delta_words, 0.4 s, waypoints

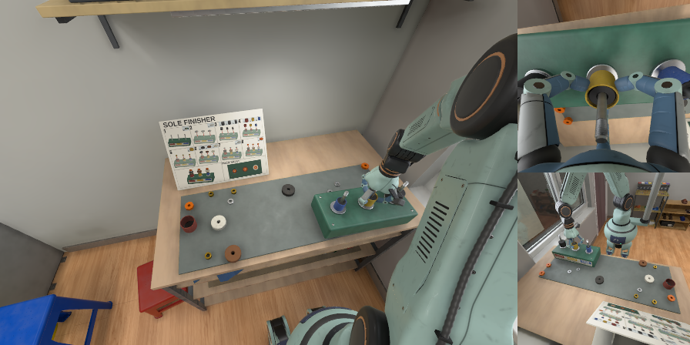R 394 607 394, 0 100 0, -91 0 40, 38, tips 0 -29 132, 23 12 132, -22 12 131. Base. Camera 1534, 0 76 65, 100 0 0

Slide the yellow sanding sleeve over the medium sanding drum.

R down 13 tipaway 0 close 14t500508497i488492494m510494496 B500500500
